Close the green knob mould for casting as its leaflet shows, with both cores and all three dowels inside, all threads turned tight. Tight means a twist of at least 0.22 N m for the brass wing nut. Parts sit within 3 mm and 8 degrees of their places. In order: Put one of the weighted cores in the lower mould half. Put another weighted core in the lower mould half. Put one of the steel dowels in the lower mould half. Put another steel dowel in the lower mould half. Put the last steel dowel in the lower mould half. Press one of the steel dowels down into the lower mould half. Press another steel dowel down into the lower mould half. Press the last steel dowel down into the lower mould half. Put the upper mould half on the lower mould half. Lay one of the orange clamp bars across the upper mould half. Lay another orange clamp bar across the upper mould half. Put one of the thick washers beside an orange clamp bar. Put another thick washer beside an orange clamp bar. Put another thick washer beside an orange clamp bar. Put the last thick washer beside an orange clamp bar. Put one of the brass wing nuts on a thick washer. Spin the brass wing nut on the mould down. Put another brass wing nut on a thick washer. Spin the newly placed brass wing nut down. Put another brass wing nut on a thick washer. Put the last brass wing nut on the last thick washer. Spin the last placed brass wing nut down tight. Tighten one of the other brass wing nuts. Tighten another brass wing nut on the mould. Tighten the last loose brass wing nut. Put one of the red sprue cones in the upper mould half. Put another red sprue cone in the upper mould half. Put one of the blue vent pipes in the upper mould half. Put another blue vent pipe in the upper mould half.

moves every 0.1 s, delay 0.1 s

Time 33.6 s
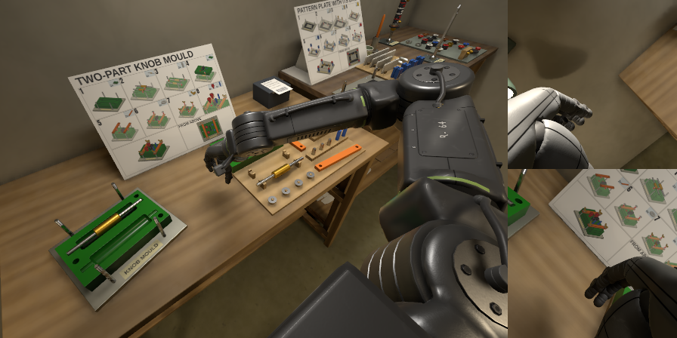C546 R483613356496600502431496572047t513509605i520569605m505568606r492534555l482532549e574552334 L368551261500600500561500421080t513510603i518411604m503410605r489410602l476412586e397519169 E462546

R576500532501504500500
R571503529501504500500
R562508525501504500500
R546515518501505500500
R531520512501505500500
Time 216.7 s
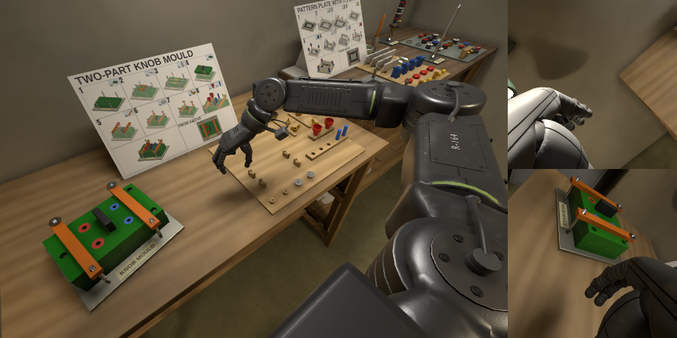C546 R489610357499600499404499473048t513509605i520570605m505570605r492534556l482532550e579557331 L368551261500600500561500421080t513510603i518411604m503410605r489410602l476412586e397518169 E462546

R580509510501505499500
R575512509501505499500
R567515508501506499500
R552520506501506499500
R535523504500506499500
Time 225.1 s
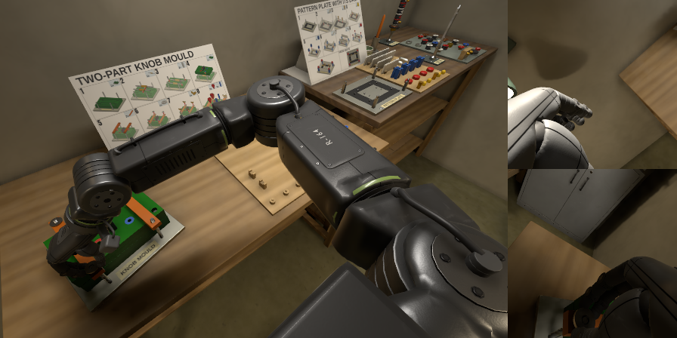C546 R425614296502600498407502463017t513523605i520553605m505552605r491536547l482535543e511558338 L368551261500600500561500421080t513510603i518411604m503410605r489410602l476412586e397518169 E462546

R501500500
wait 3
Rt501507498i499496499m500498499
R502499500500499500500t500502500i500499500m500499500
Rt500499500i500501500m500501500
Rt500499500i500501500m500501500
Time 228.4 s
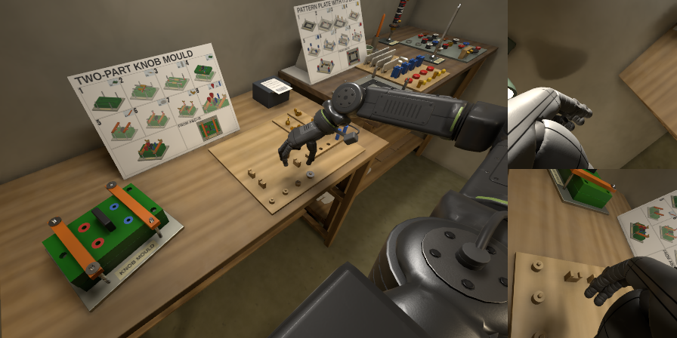C546 R533615367499600499400499505049t513508605i520569606m505570605r492534555l482532550e600556312 L367550261500600500561500421080t513510603i518411604m503410605r489410602l476412586e397518169 E462546

R530522509501507499500
R515517504
R506509501
hold
hold
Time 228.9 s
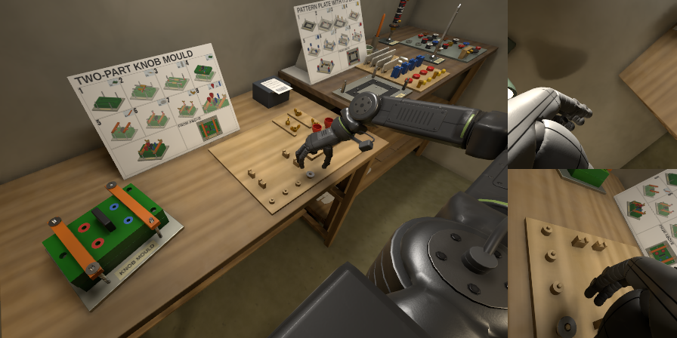C546 R543621370500600500401500512049t513508605i520569606m505570605r492534555l482532550e602557309 L367551261500600500561500421080t513510603i518411604m503410605r489410602l476412586e397518169 E462546

hold
hold
hold
R499499498
R498499498
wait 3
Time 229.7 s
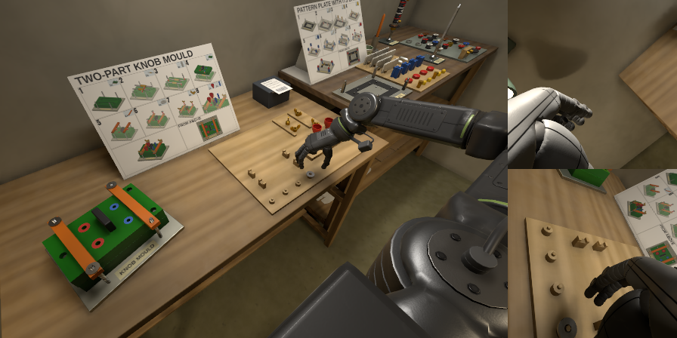C546 R543621370500600500401500512049t513508605i520569606m505570605r492534555l482532550e603557309 L367551261500600500561500421080t513510603i518411604m503410605r489410602l476412586e397518169 E462546

R500508499500501500500i500497500m500497500
R500516499t500503500i500495500m500495500
R500521499m500495500
R500520500501501500500i500495500m500495500
R501515499t500503500i500494500m500494500
R501511499t500504500i500494500m500494500
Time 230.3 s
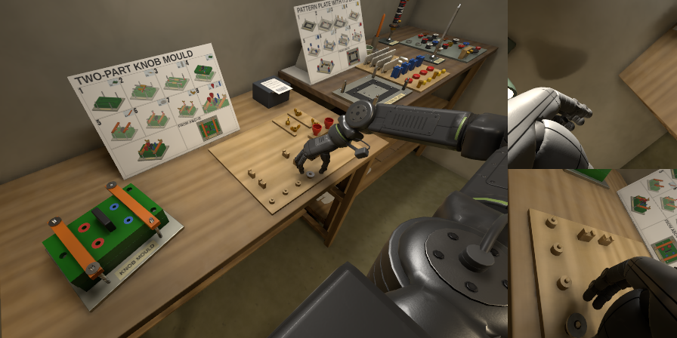C546 R543626370500600500401500513042t513511605i520565606m505565606r492534555l482532550e601558310 L367551261500600500561500421080t513510603i518411604m503410605r489410602l476412586e397518169 E462546

Ri500494500m500494500
R500502499500499500500t500505500i500494500m500494500
Rt500506500i500494500m500494500
Rt500506500i500494500m500494500
Rt500507500i500494500m500494500
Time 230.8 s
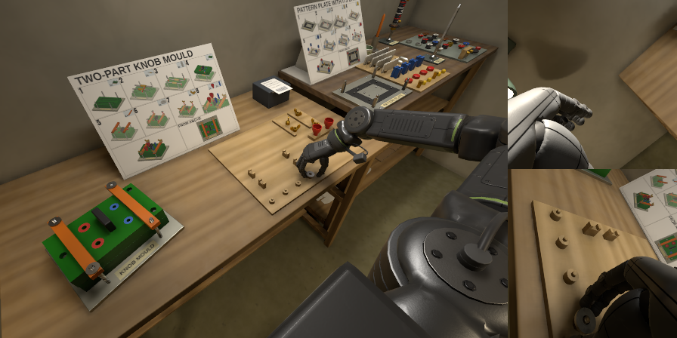C546 R543630370500600500401500513025t513517605i520554606m505555606r492534555l482532550e601558311 L367551261500600500561500421080t513510603i518411604m503410605r489410602l476412586e397518169 E462546

Rt500507500i500493500m500494500
Rt500504499i499497499m500498499
Rt500509497i498496498m500496497r500500499l501501499
Rt501512497i498496498m499495497r500500498l501500498
Rt501510498m499495498l501500498
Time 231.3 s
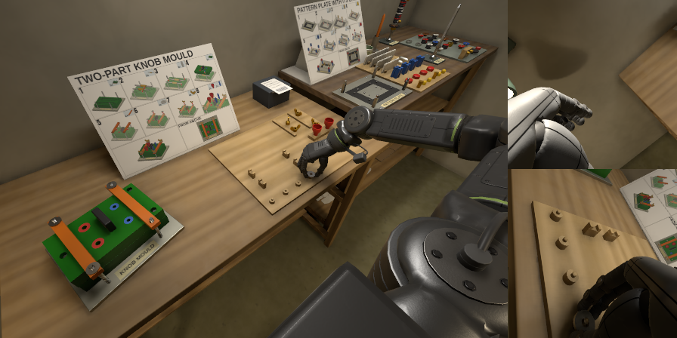C546 R543630370500600500401500513018t513521605i520550606m506551606r492534555l482533549e601558311 L367551261500600500561500421080t513510603i518411604m503410605r489410602l476412586e397518169 E462546

R501500499t500507498m500496498r500500498l500500498
Rr500500498l500500498
Rr500500498
Ri500496499r500500498l500501498
hold
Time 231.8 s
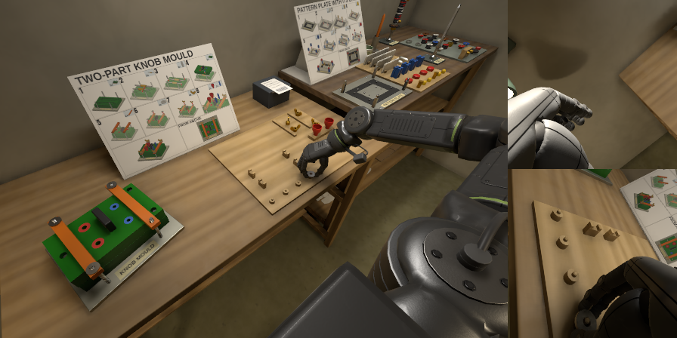C546 R543630370500600500401500513017t513522604i520550606m506552605r492534551l482533546e601558311 L367551261500600500561500421080t513510603i518411604m503410605r489410602l476412586e397518169 E462546

hold
R500483499t500506499r500501499
R496467498
R479456493500498500500
R458456486500497500500
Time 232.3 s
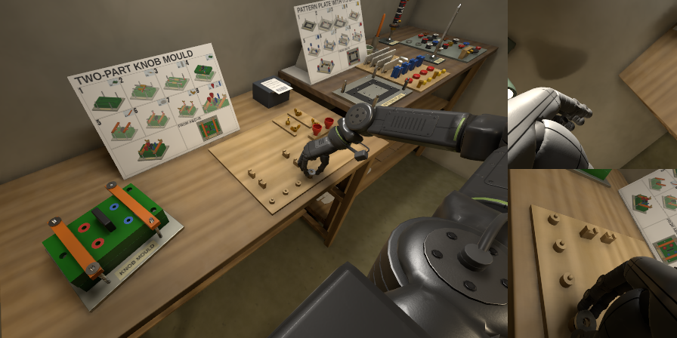C546 R543626370500600500401500513017t513521604i520550606m506552605r492535550l482534545e602557310 L367551261500600500561500421080t513510603i518411604m503410605r489410602l476412586e397518169 E462546

R438466479500495500500t501508498
R427476475500495500500t501507499i499498499r500501499l500501499
R422484472500495500500t501508498i499497498
R422487470500495501500t501509498m499495498
R422487467500496501500t501510498i499496499r500500499
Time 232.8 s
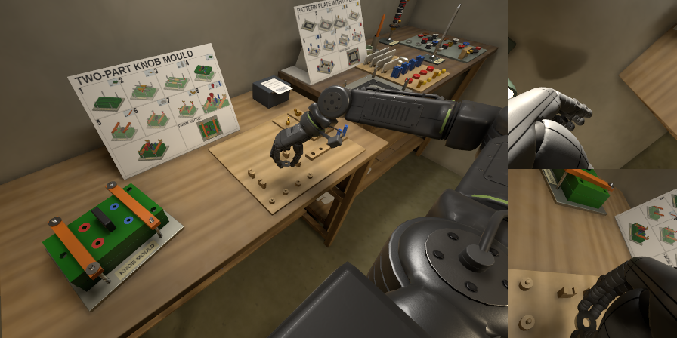C546 R519613363501600500400501507017t513521604i520550605m506551605r492536549l482535544e597557316 L367551261500600500561500421080t513510603i518411604m503410605r489410602l476412586e397518169 E462546

R423487465500496501500m499494498l500500499e461499536
R424487462500496501500r500500499e454497537
R425487461500495501500e449495535
R427488458500495501500e444495533
R428487456500495501500e439495530
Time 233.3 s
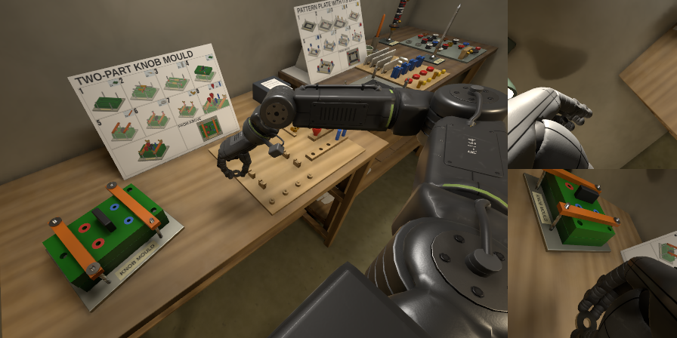C546 R486608349501600501400501500016t513522604i520550605m505551605r492536548l482535543e580557331 L367551261500600500561500421080t513510603i518411604m503410605r489410602l476412586e397518169 E462546

R430487454500496501500e434494526
R432488453500496501500e431493521
R437492455500495501500e433495516
R444498459500495501500e437497510 Le500501501
R458507469500495501500
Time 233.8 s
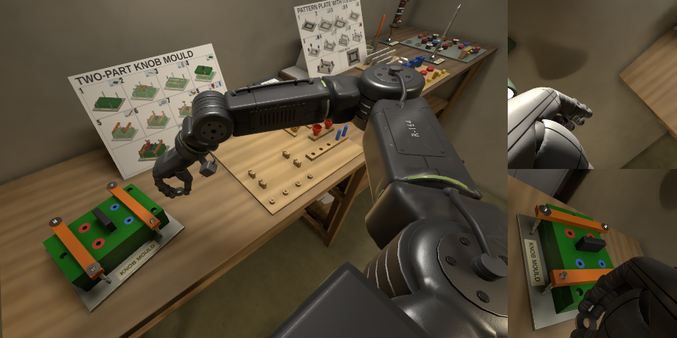C546 R457604330501600501400501494016t513522604i520550605m505551605r492536548l482535543e554554341 L368551261500600500561500421080t513510603i518411604m503410605r489410602l476412586e397518169 E462546

R473516479500496500500
R487514489
Rt500508498m500496498
Rt499506499i500497499
R501500500500500501500r500500501l501500501
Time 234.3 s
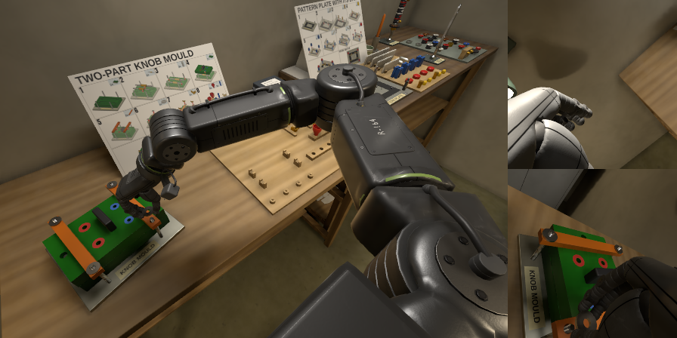C546 R445607321501600501401501488016t513522604i520550605m505551605r492536548l482535543e540555343 L368551261500600500561500421080t513510603i518411604m503410605r489410602l476412586e398518169 E462546

R501500500
Rt500507498
R501501500499500500500
R501502500
R501505499498500500500
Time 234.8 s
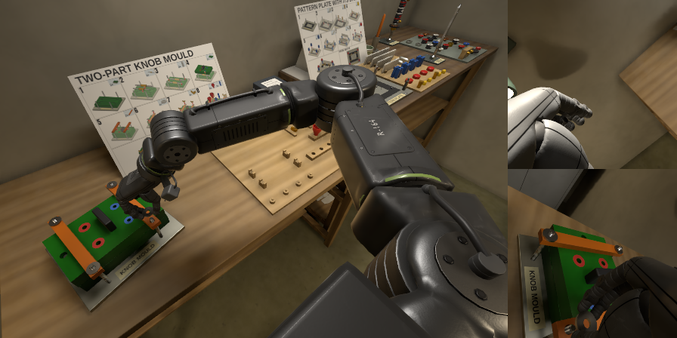C546 R445607321500600500401500488017t512521604i520549605m505551605r492536549l482535544e540555343 L368551261500600500561500421080t513510603i518411604m503410605r489410602l476412586e397518169 E462546

R501509499
R501511499
R501511499
R501508499
R501506499
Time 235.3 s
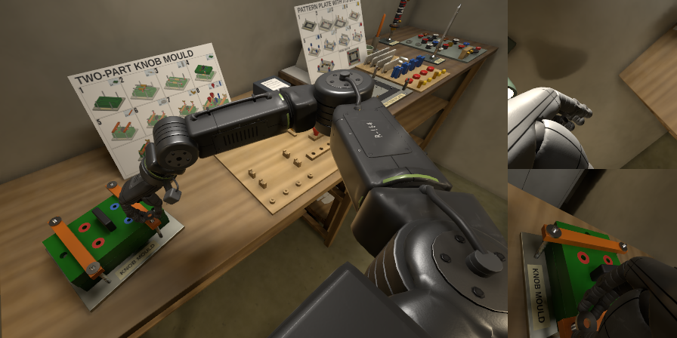C546 R445611321500600499401500488017t512521604i520549605m505551605r492536549l482535544e540557343 L368551261500600500561500421080t513510603i518411604m503410605r489410602l476412586e397518169 E462546

hold
R501502500
hold
hold
hold
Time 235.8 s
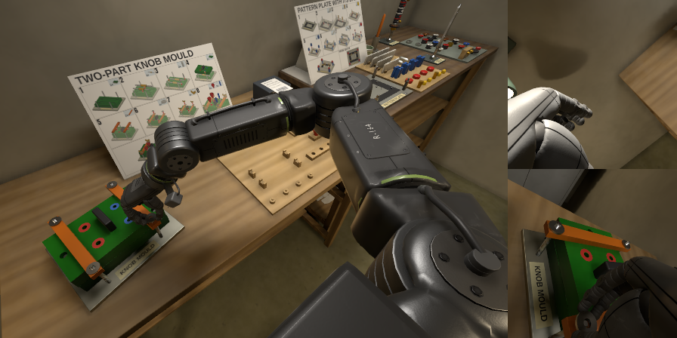C546 R444613321500600499401500488017t512521604i520549605m505551605r492536549l482535544e539558343 L368551261500600500561500421080t513510603i518411604m503410605r489410602l476412586e397518169 E462546

R502500499
hold
R502501499
R501502499
hold
hold
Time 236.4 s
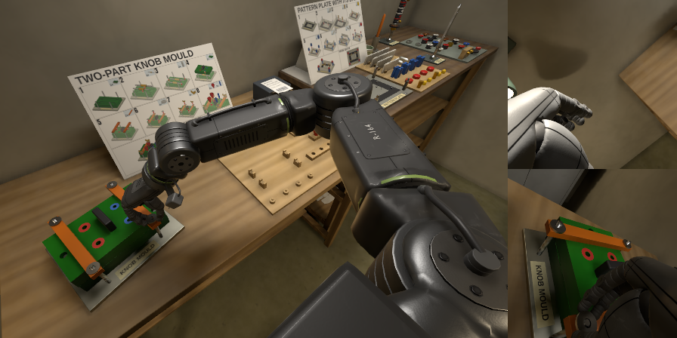C546 R445613321500600499401500488017t512521604i520549605m505551605r492536549l482535544e540559343 L368551261500600500561500421080t513510603i518411604m503410605r489410602l476412586e397518169 E462546

hold
Rt501507499
hold
hold
Rt500504499i500499499m500498499
R501498500500499500500t499500500i500499500m500500501
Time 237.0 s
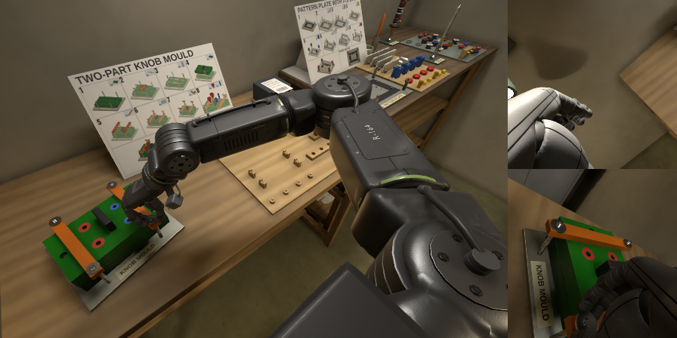C546 R445614321500600499401500488017t513521604i520549605m505551605r492536549l482535544e539559343 L368551261500600500561500421080t513510603i518411604m503410605r489410602l476412586e397518169 E462546

Rt500499500i500501500m500501500
R501498500500500500500t500498500i500502500m500502500
R501497499t500498500i500503500m500502500
R501492499t500497500i500503500m500503500
R501476499t500497500i500509500m500507500r500499502l500499502
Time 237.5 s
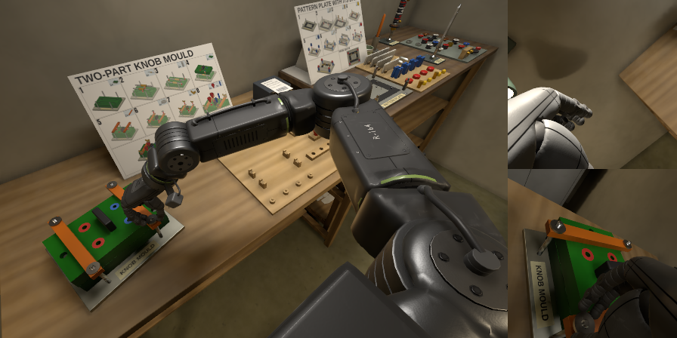C546 R445613321500600498401500488021t512519605i520551605m505553605r492536549l482535544e539559343 L368551261500600500561500421080t513510603i518411604m503410605r489410602l476412586e397518169 E462546

R501459500t500499500r500499504l500498503e502480500
R501448499t500501500e503475500
R502449499r500500503l500499502e502474499
R502465499m501501500l500499502
R501481500r500500502l500500501
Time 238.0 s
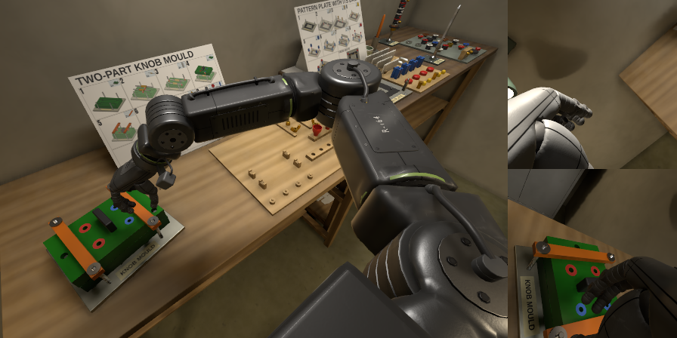C546 R445599321500600499401500488030t512517605i520560605m505560605r492535553l482533547e540552343 L368551261500600500561500421080t513510603i518411604m503410605r489410602l476412586e397518169 E462546

R501494500l500500501
Rl500500501
Rr500499501
Rl501500501
B501496504
B502486514
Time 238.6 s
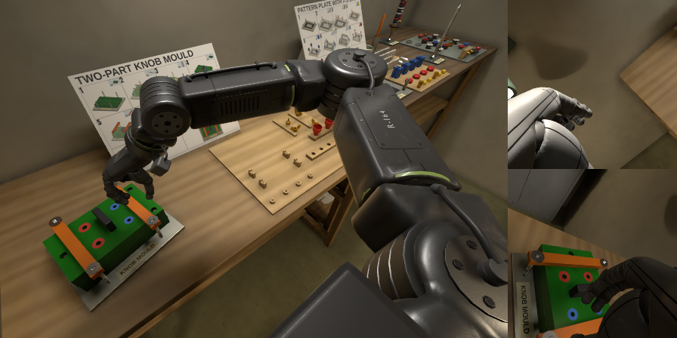C546 R445594321500600499401500488030t512518605i520560605m506561605r492534555l482532549e540549342 L368551261500600500561500421080t513510603i518411604m503410605r489410602l476412586e397518169 E462546

B505470529
B508456542
B511446552
B511441556
B511442556
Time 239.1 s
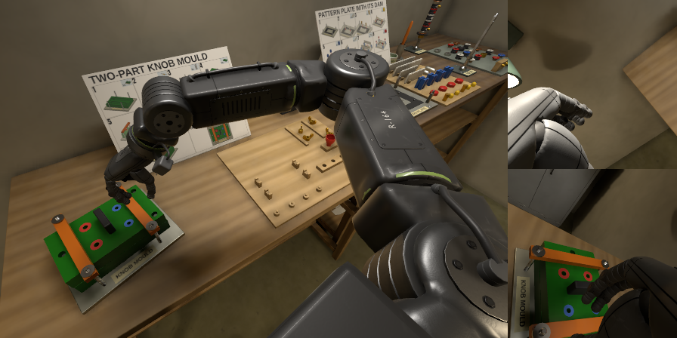C546 R445594322500600499401500488030t512518605i520560605m506561605r492534555l483532550e541549343 L368550262500600500561500421080t513510603i518411604m503410605r489410602l476412586e398517170 E462546

B510449550
B508460539
B505475524
B502490510
hold
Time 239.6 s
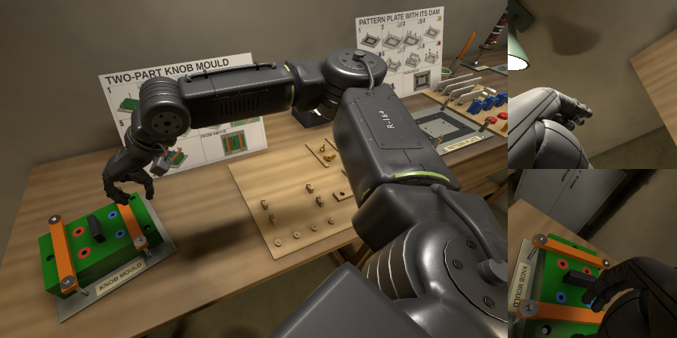C546 R444594320500600498401500488030t512518605i520560605m506561605r492534555l483532550e539549341 L367550261500600499561500421080t513510603i518411604m503410605r489410602l476412586e396518168 E462546

hold
hold
hold
hold
hold
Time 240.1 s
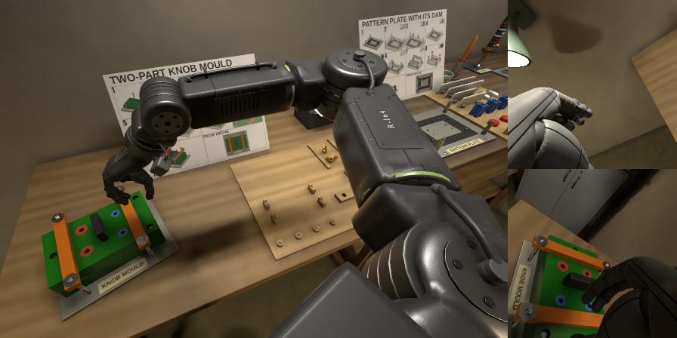C546 R445594321500600499401500488030t512518605i520560605m506561605r492534555l483532550e541549343 L368551261500600500561500421080t513510603i518411604m503410605r489410602l476412586e398518169 E462546

hold
hold
Rt500499500i499503501m500498499
Rt500492501i498511502m499489492
Rt500482501i496520501m499479479
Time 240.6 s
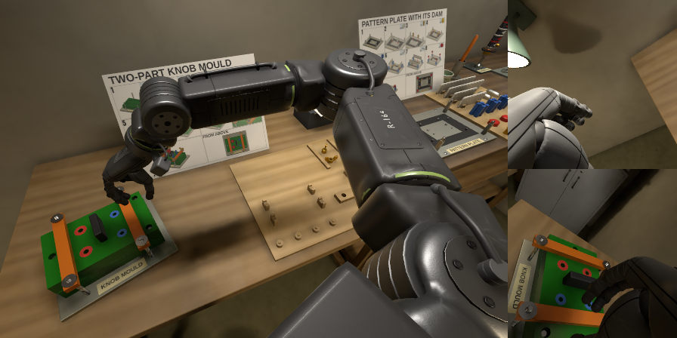C546 R445594321500600499401500488030t512518605i520561605m506560605r492534555l483532550e540549343 L368551261500600500561500421080t513510603i518411604m503410605r489410602l476412586e398518169 E462546

Rt500476499i494523498m499481468
Rt501480498i495517497m501488471
Ri496509497m501496482
Rm500499490
Rm500500494
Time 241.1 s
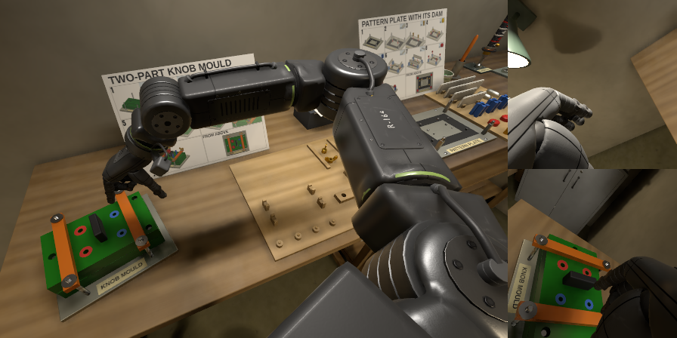C546 R445594321500600498401500488057t513492604i514587605m505537570r492534555l483532550e540549342 L368551261500600500561500421080t513510603i518411604m503410605r489410602l476412586e397518169 E462546

Rm500500497
hold
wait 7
R515502508500504500500t499509501i500495501
R530505518500508500500t499514501i500489501
R548509531500511500500t500514501i500488501
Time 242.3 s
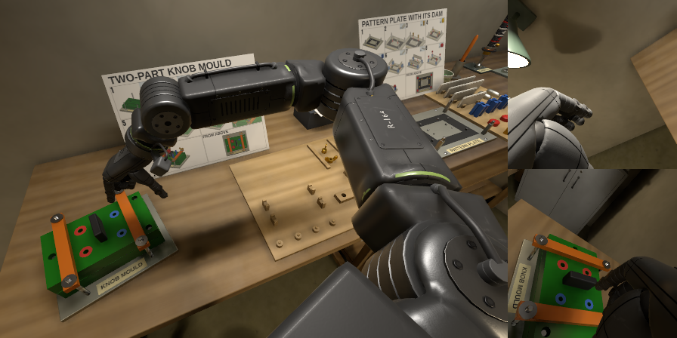C546 R445594321500600499401500489057t513492604i512586605m505537563r492534555l483532550e541549343 L368551261500600500561500421080t513510603i518411604m503410605r489410602l476412586e398518169 E462546

R561511539500512500500t500511500i500491499
R568512544501512500500t500510500i500492499
R571513545501512500500t500505500i500496500e570509477
R572513544501512499500t500504500i500495500e566507472
R573513544500512499500t500501500e562506468
